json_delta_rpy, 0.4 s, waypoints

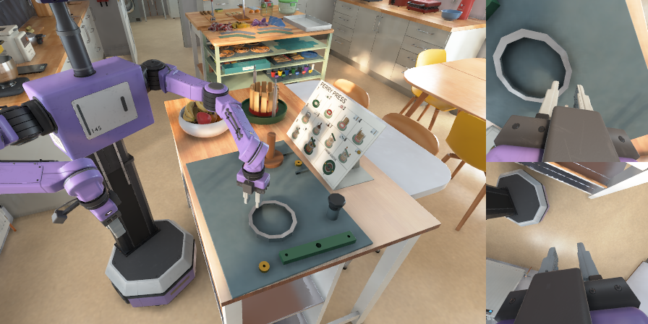R 441 -213 1033, 0 8 -100, 100 0 0, 38. L 653 156 981, 0 0 -100, -97 -24 0, 31. Base. Camera 1042 -345 1674, -50 58 -64, 76 64 -1

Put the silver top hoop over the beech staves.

{"right": {"position": {"x": 0.0, "y": 0.1, "z": 0.0}}, "left": {"position": {"x": -0.4, "y": -0.9, "z": -45.2}, "rotation": {"roll": 0.0, "pitch": 0.0, "yaw": -0.5}}}
